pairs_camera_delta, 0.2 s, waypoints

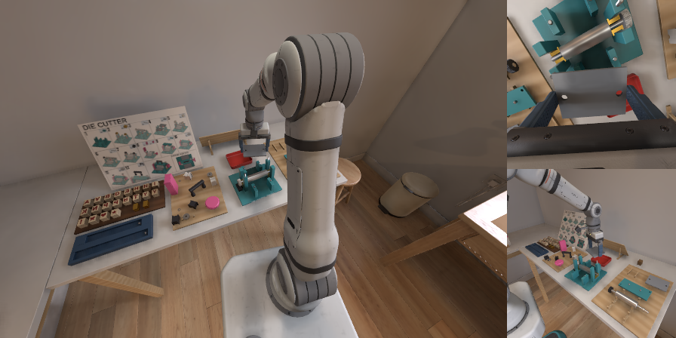R 4 -89 746, 0 66 75, -100 5 -4, 99. Base. Camera 657, 0 -66 -75

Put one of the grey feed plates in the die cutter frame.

position x=-10 y=+24 z=+7 rotation rx=-0.5 ry=-6.7 rz=-6.8 grip=-10
